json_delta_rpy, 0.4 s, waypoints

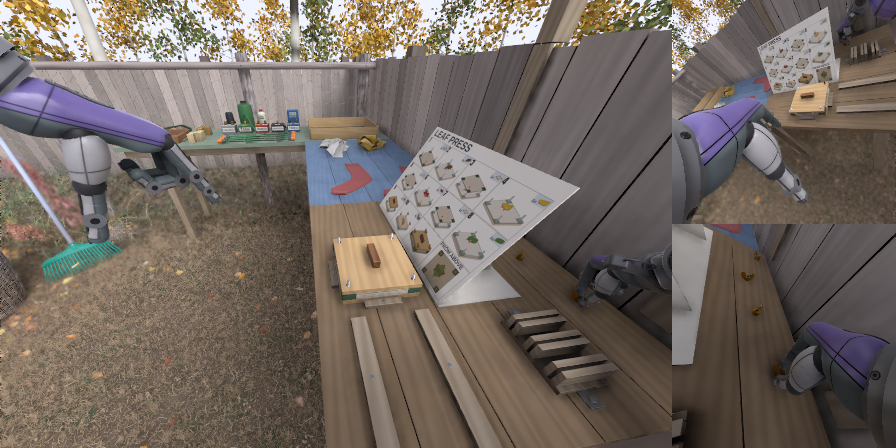R 492 -519 17, 0 0 -100, 88 -48 0, 2, tips 15 35 124, 16 59 126, 6 44 68, -10 40 59. L 424 207 270, 0 0 -100, -72 69 0, 72, tips 15 13 123, 15 -106 124, 6 -44 74, -10 -40 66. Base. Head 0 35. Camera 196 0 411, 82 0 -57, 0 -100 0

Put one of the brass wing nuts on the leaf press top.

{"right": {"position": {"x": -16.4, "y": 36.2, "z": 35.1}, "rotation": {"roll": -0.1, "pitch": 0.0, "yaw": 5.1}, "grip": 0.00, "thumb": {"thumb_x": 0.8, "thumb_y": 8.2, "thumb_z": -2.6}, "index": {"index_x": 1.1, "index_y": -8.2, "index_z": -2.4}, "middle": {"middle_x": 0.0, "middle_y": 0.0, "middle_z": -3.7}, "ring": {"ring_x": 0.0, "ring_y": 1.0, "ring_z": -2.1}}, "left": {"position": {"x": -0.3, "y": -0.1, "z": 0.4}, "rotation": {"roll": 0.2, "pitch": 0.2, "yaw": 0.2}, "thumb": {"thumb_x": 0.1, "thumb_y": 0.0, "thumb_z": 0.0}, "index": {"index_x": -0.1, "index_y": 0.0, "index_z": 0.3}, "middle": {"middle_x": -0.2, "middle_y": 0.0, "middle_z": 1.4}, "ring": {"ring_x": 0.0, "ring_y": -0.1, "ring_z": -1.1}}, "base": {"forward": -0.2, "left": 0.3, "turn_left": 0.0}, "head": {"pan": 0.1, "tilt": 0.0}}
